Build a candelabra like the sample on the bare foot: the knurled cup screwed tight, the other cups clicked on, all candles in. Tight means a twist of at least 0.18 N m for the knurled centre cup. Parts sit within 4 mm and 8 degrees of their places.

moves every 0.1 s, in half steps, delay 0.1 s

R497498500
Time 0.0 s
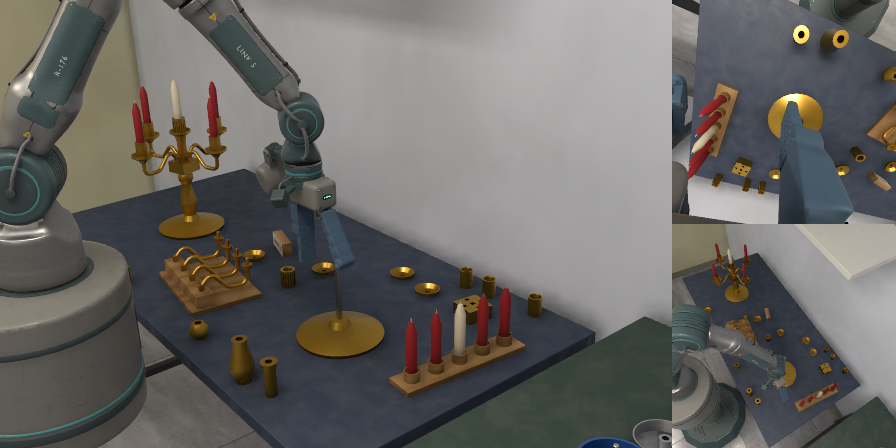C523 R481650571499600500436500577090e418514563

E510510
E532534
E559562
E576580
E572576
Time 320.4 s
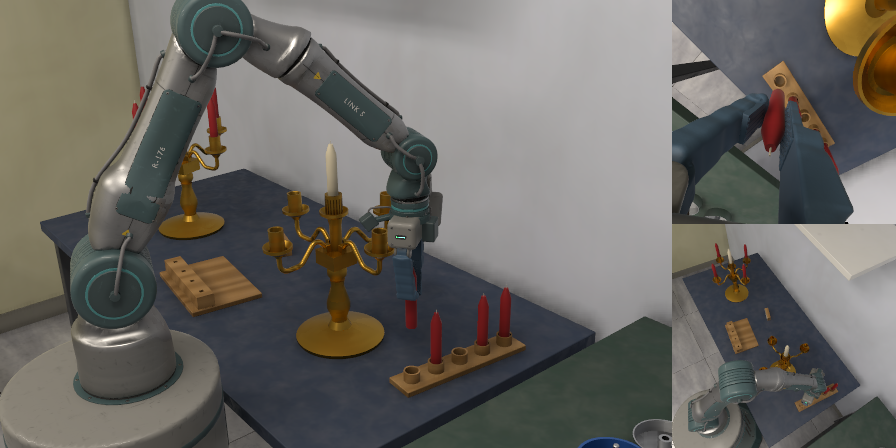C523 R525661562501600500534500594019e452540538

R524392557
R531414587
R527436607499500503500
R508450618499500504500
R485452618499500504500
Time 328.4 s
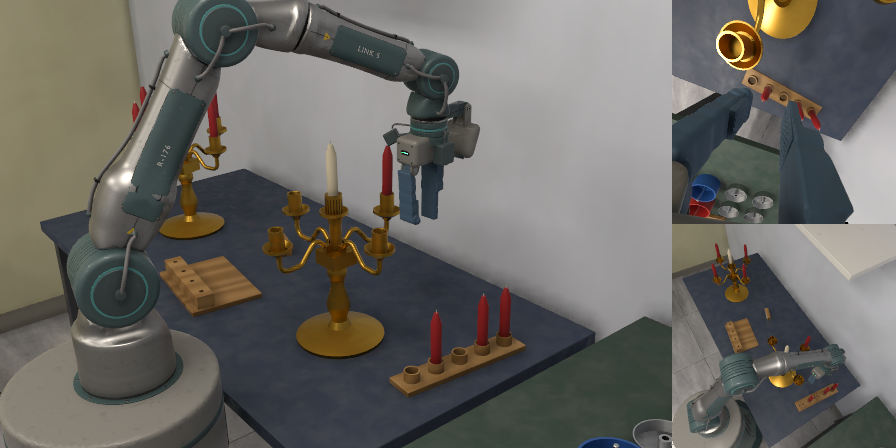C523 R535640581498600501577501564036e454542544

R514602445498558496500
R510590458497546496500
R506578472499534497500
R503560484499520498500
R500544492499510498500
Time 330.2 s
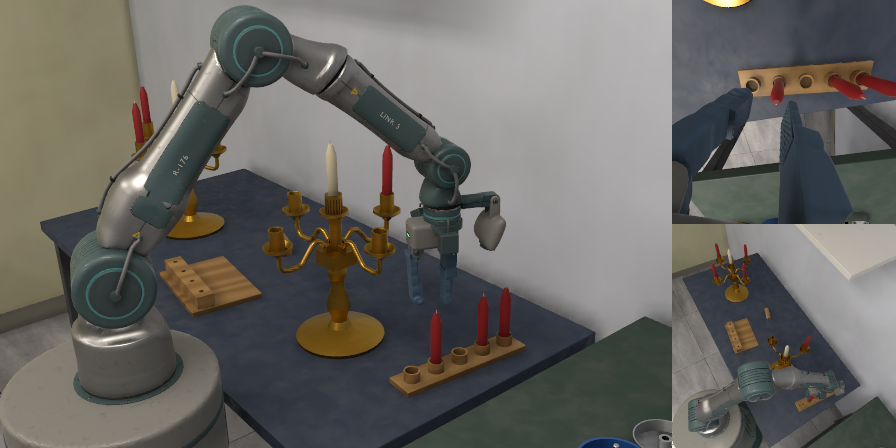C523 R539671567500600500598500518036e466549543

R502538500
R502558500
R500564500
R496564499
R494556499
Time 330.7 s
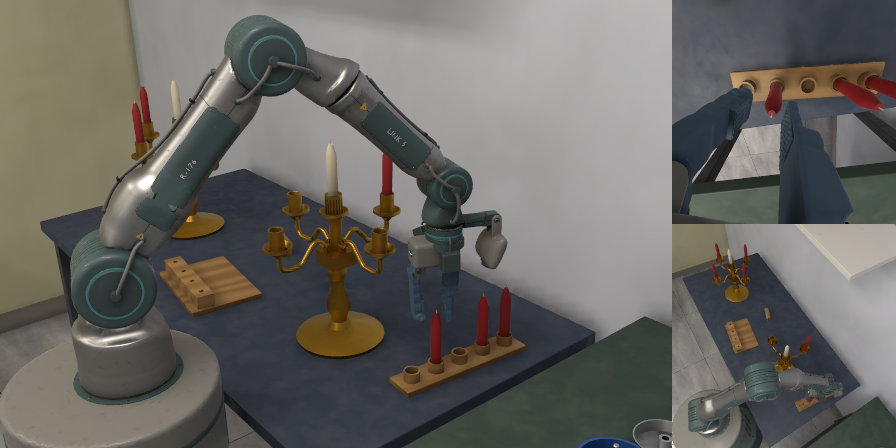C523 R540681567500600500598500518036e471554544

R494540499
R494528501
R494512501
R494504499
hold
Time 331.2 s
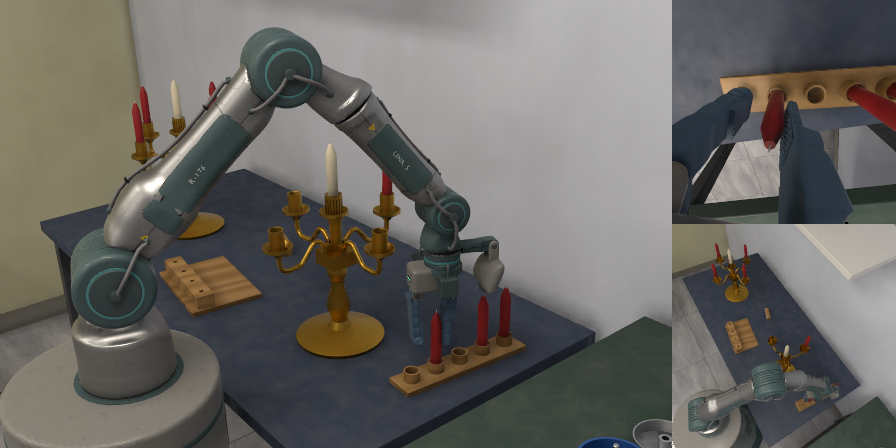C523 R539692567500600500598500518036e476558546

hold
R498496502500500500464
hold
hold
hold
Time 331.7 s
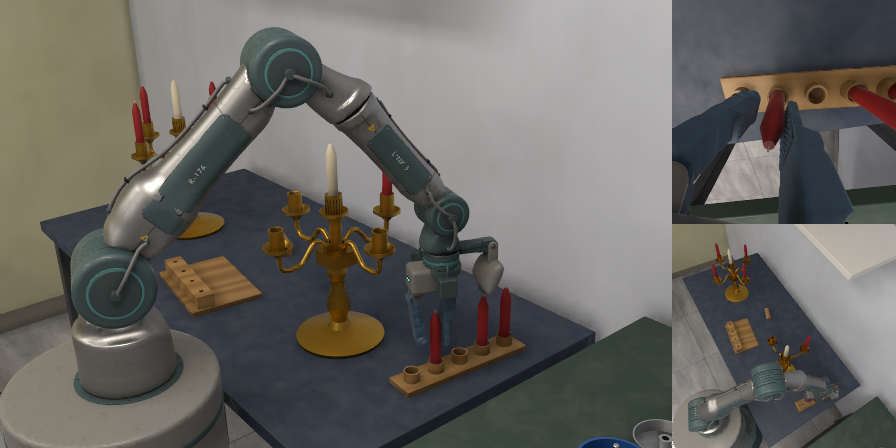C523 R539692567500600500598500518020e476558546

hold
hold
R496480499
R496462499
R498452500
R498456500
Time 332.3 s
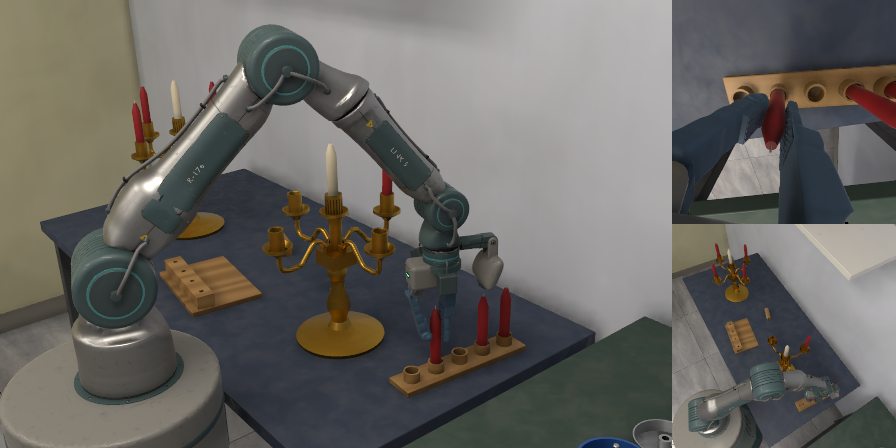C523 R539690567500600500598500518019e474556545

R498472500
hold
hold
hold
R496472501
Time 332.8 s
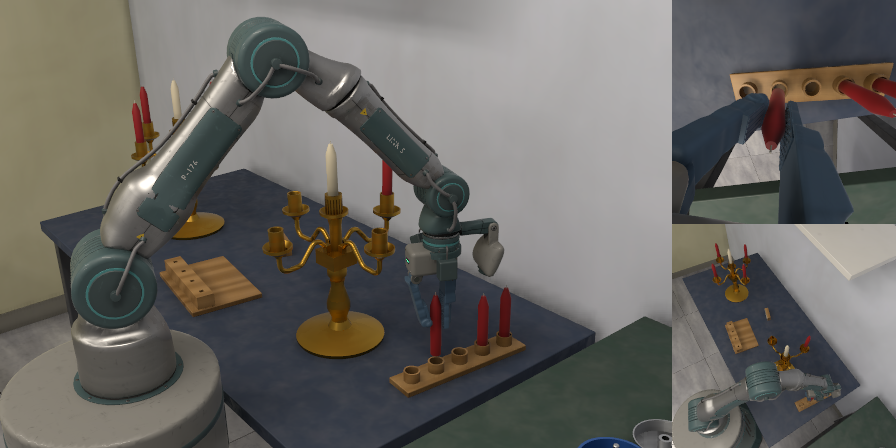C523 R539683567500600500598500518019e471554544

R494444501
R489412502
R485396503502500500500
R478382506
R474378507502500502500
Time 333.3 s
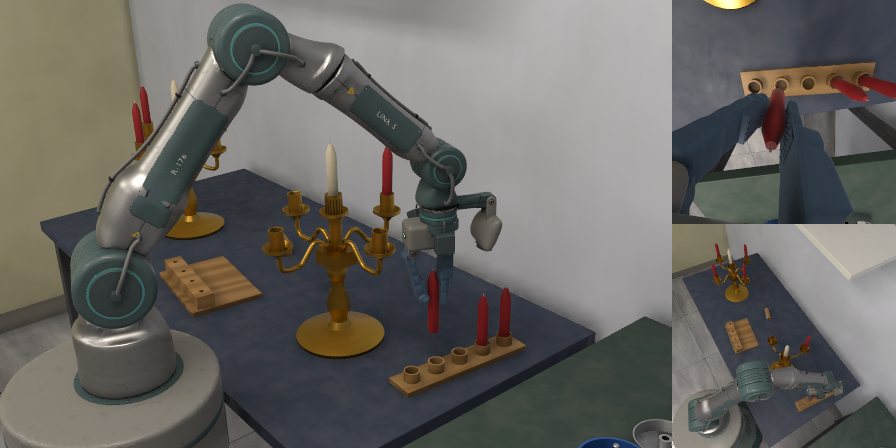C523 R537668567500600500598500518019e463547542

R468376508502500502500
R462376509
R453378512502500502500
R447382512
R440394515502500502500
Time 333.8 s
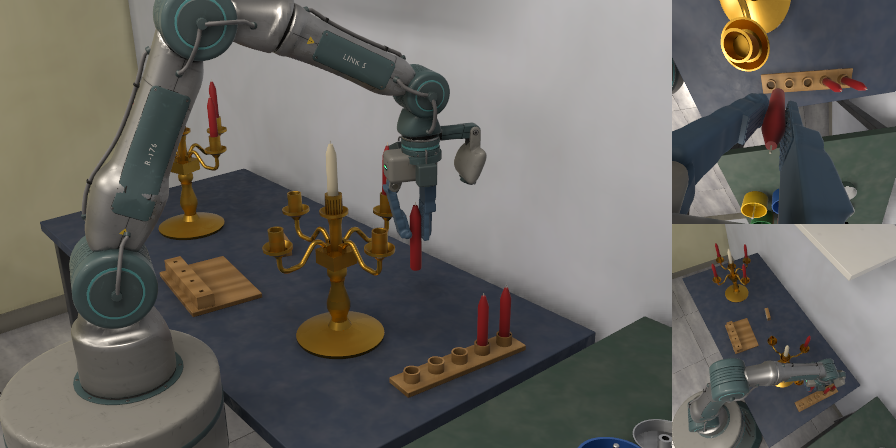C523 R529637569500600502598500518019e446537537

R436408516502500502500
R436440514
R443472514502500502500
R462506509
R480522507
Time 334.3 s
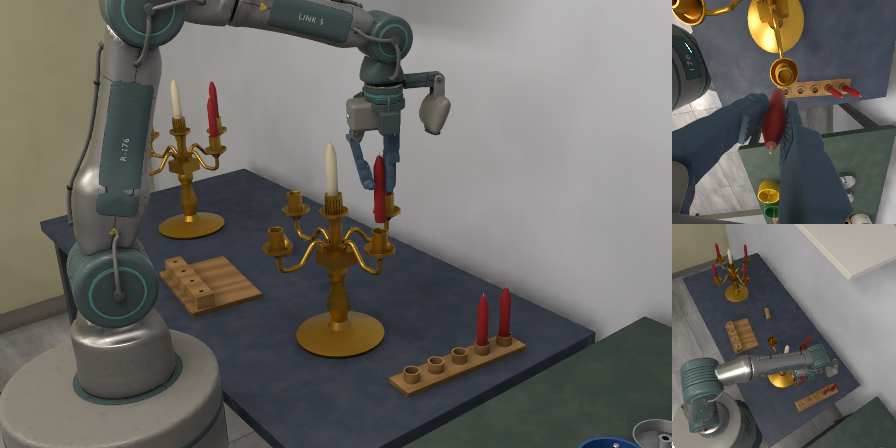C523 R515619572499600503598501518019e430532533

R491522502
R496508499
hold
hold
hold
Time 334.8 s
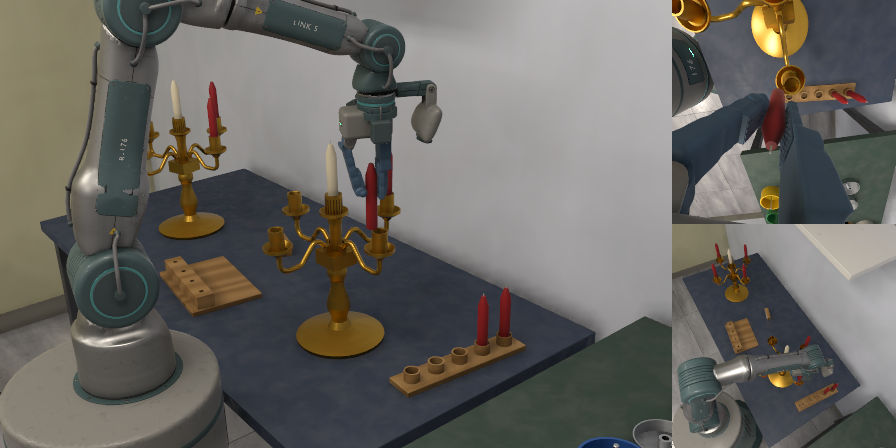C523 R512622574498600504598501518019e429532533

R504500509
R511502518
R516506523500500502500
R514508521
R510510514
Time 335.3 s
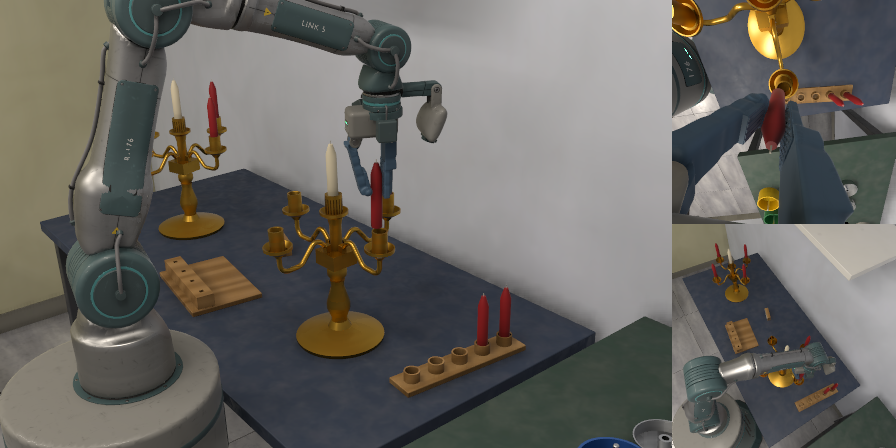C523 R514623577497600503598502518019e432533535

R503508507
R498504502502500498500
hold
hold
hold
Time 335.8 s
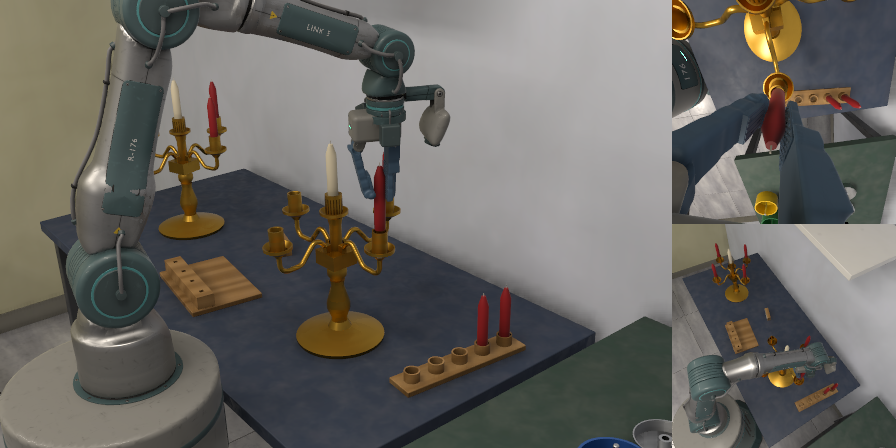C523 R515625579497600504598502518019e434534536

hold
R498502500
R498508500
R498510500
R496510499
R496510499
R498510500
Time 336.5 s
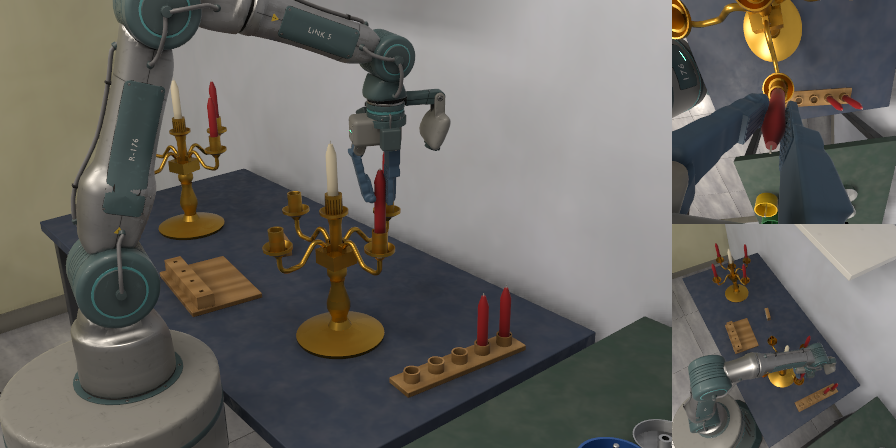C523 R515627579497600504598502518019e435534537

R498510500
R498510500
R498510500
R498508500
R496508499
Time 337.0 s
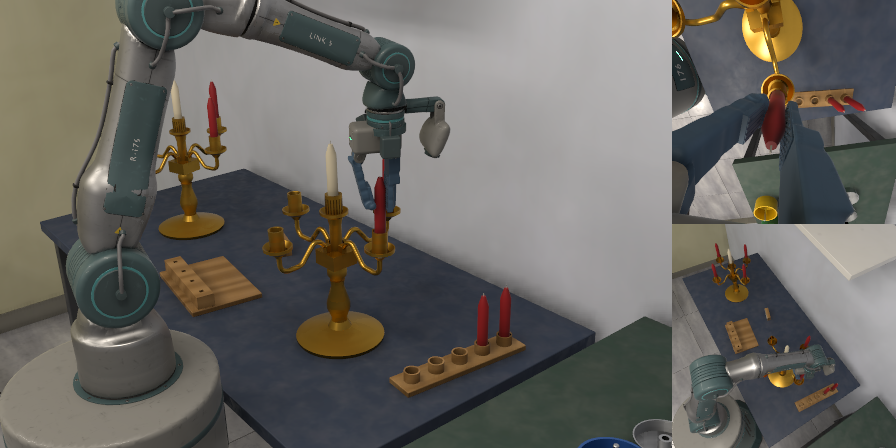C523 R515630579497600504598502518019e436534537

hold
R498498500
hold
R498498500
hold
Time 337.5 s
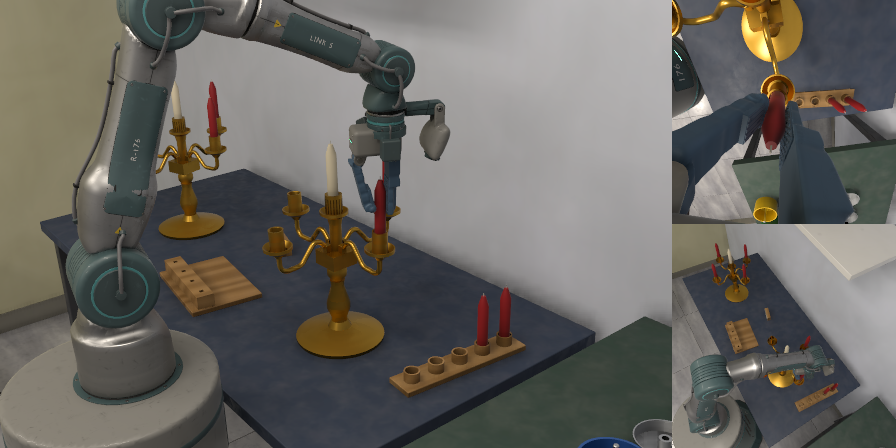C523 R515632579497600504598502518019e436534537

hold
hold
R498498500500500500512
hold
hold
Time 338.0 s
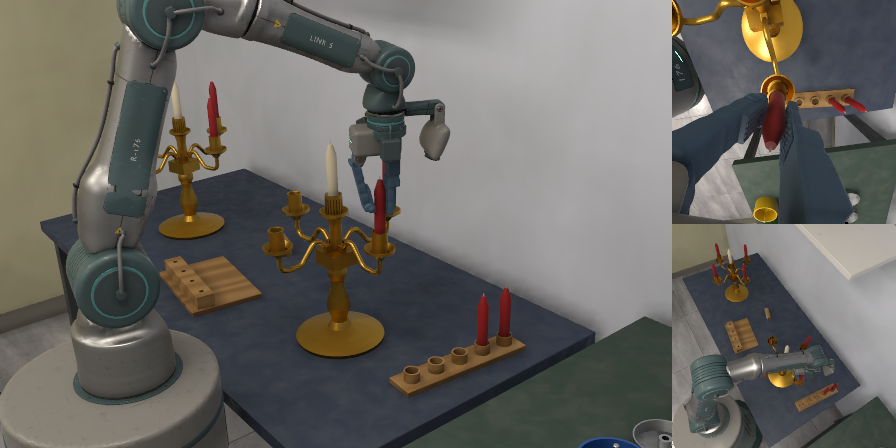C523 R515632579497600504598502518027e436534537

hold
hold
hold
R500478500
R502458500
R500446500
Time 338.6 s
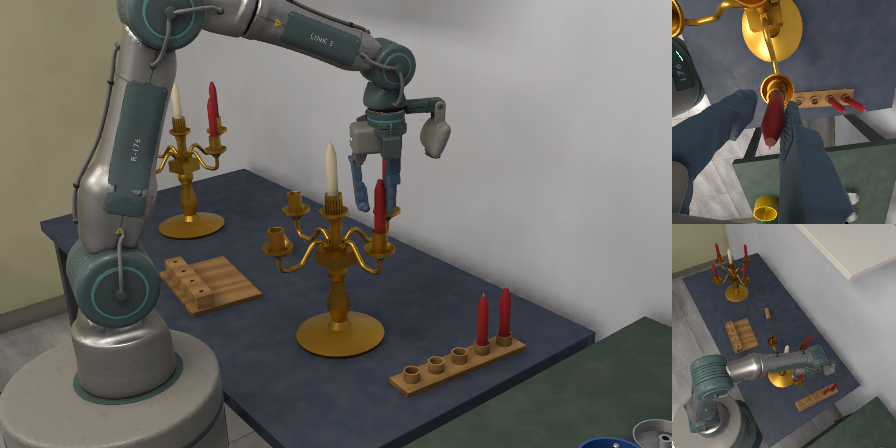C523 R516629579497600504598502518031e436534537

R498446500
R498446500
R500448498
R509460483
R523480466498500500500
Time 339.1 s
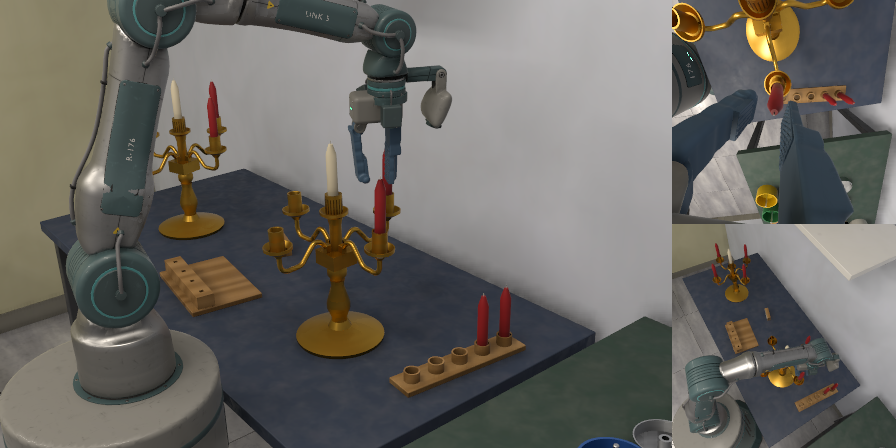C523 R516616579497600504598502518031e433533536

R544520449
R563560445498500500500
R575588449
R578596462498500498505
R579598478497500495500
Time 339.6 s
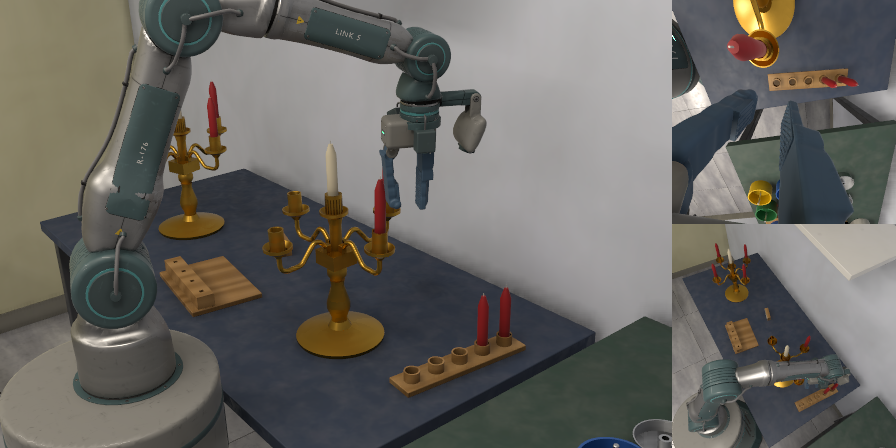C523 R528625568497600503598502518031e443536536

R580598495
R581598513
R580596527496500497500
R573590544497500495500
R565582557
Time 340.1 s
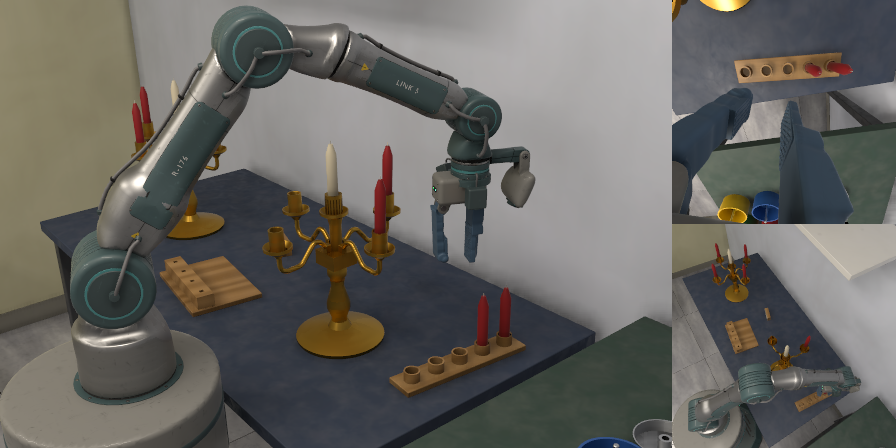C523 R550651567498600501598502518036e466549541

R550568558
R537556552
R523544541
R513536529
R503520515
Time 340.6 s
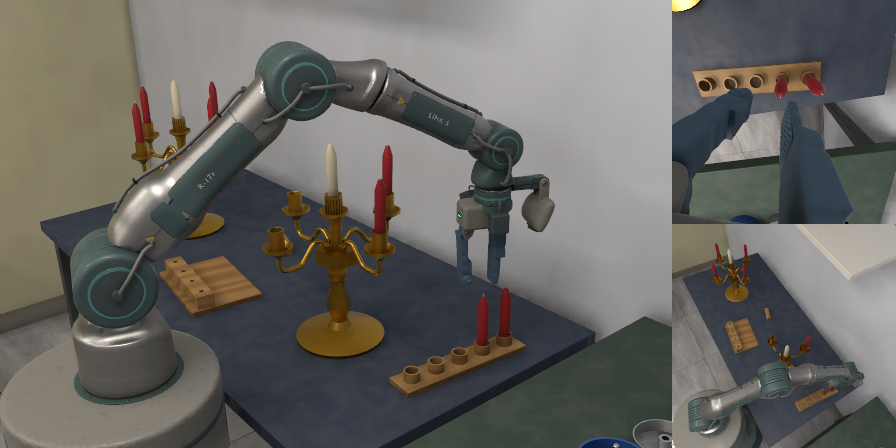C523 R563669580499600500598501518036e480564550

R499506506500500498500
hold
hold
hold
R498518502
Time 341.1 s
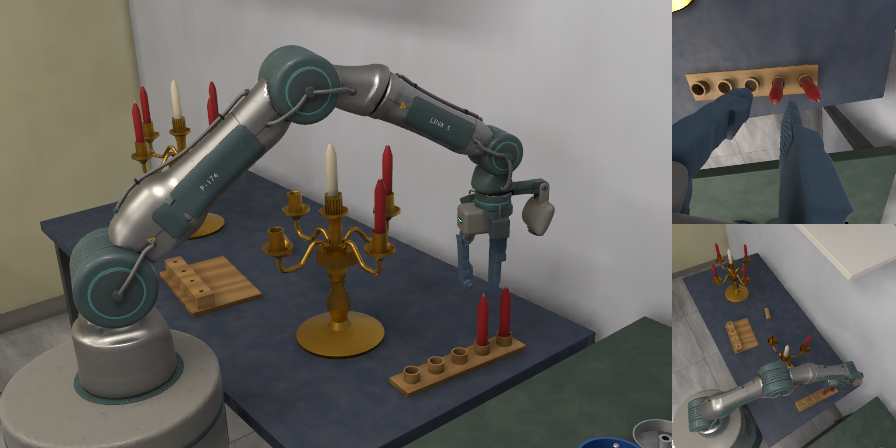C523 R563671581500600500598500518036e482566551

R500538502
R500558502
R500564500
R496564499
R496556499
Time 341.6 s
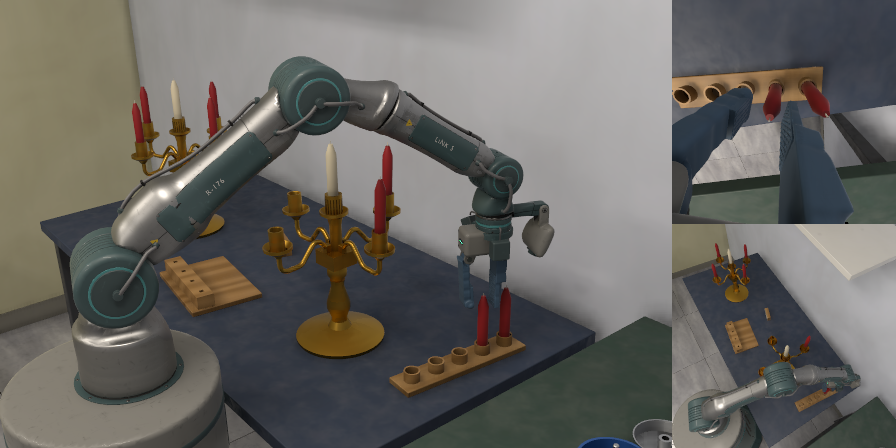C523 R563684581499600500598501518036e485571552

R496542501
R494530501
R492512499
R494502499
hold
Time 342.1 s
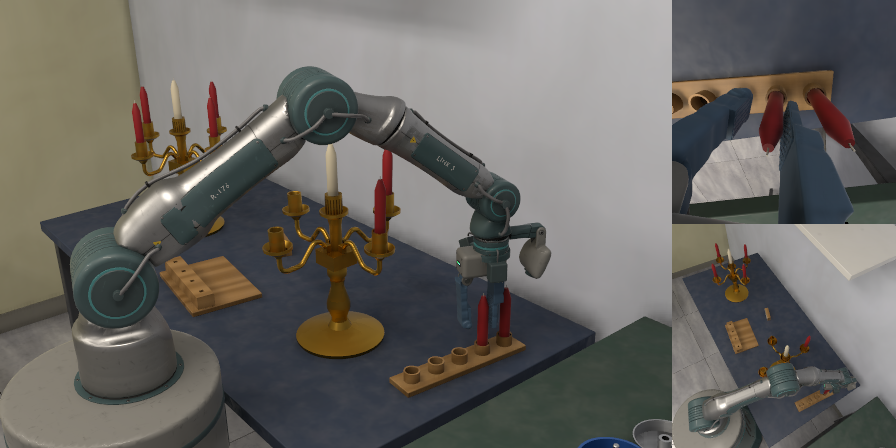C523 R563692581500600500598500518036e488575553

hold
R496496499500500500464
R496496499
hold
hold
hold
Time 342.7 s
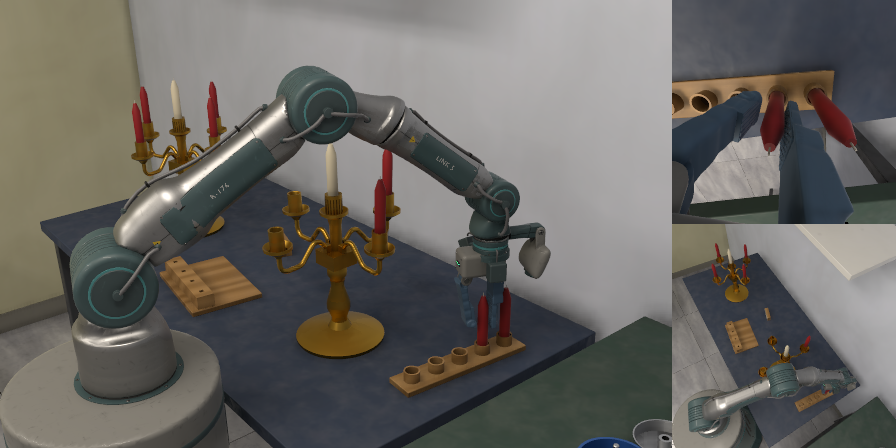C523 R562692581500600500598500518020e488575553

hold
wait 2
R498480500
R498462500
R498450502
R498454502
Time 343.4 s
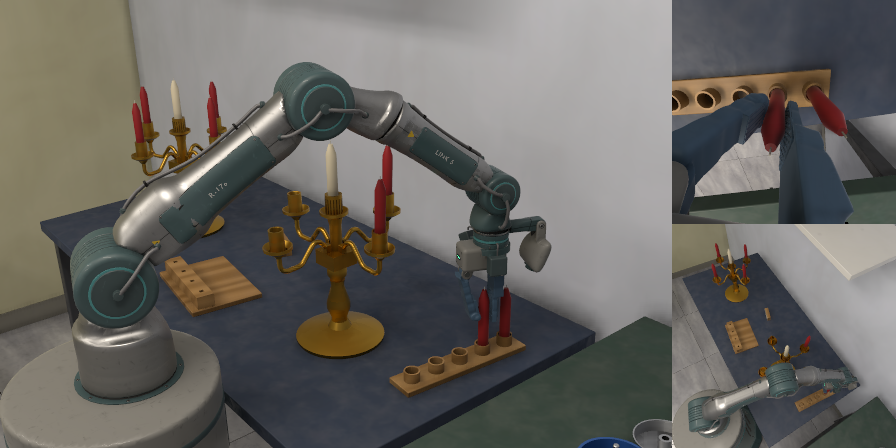C523 R563688581500600500598500518019e487573553

R498472500
hold
R496498499
hold
R496492499
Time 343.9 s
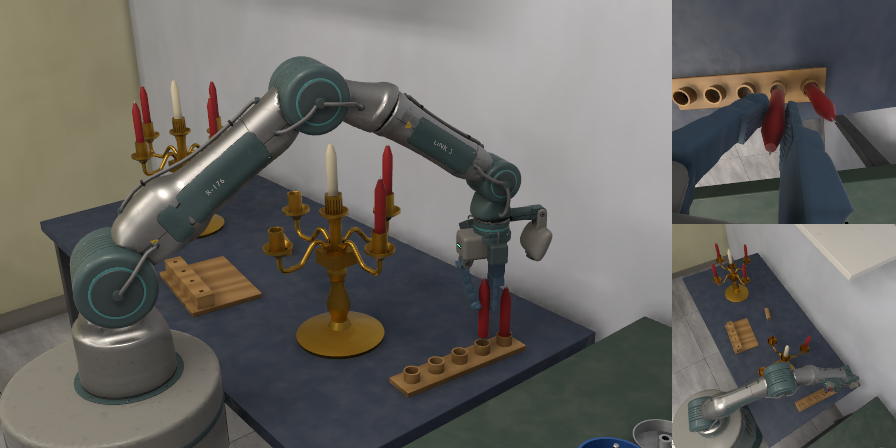C523 R563683581500600500598500518019e485571552

R491472494
R484450487
R470424474
R458410462498500500500
R444402453
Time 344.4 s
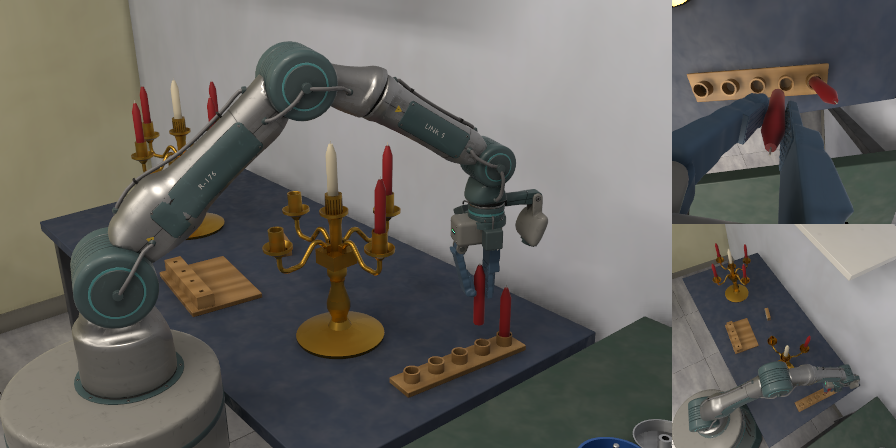C523 R559673578500600500598500518019e480564550

R435402447
R429404446
R424406447
R420408449
R418408450498500500500
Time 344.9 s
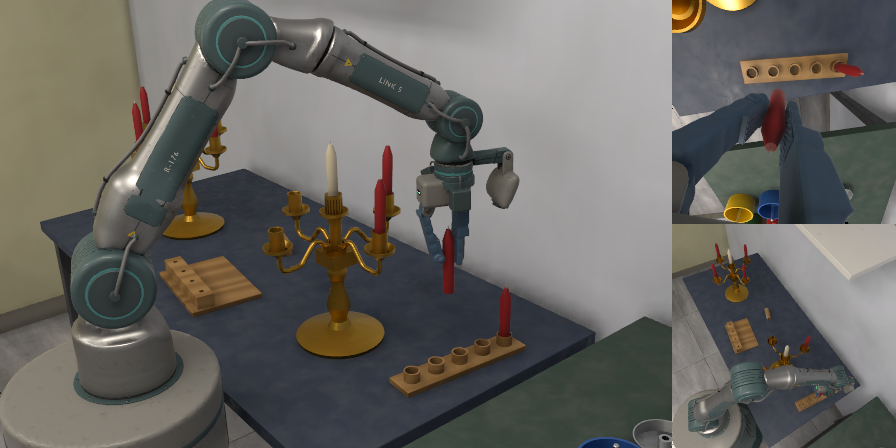C523 R542649565501600500598499518019e461546540

R413410455
R410412459
R407414464
R404416470
R398418479
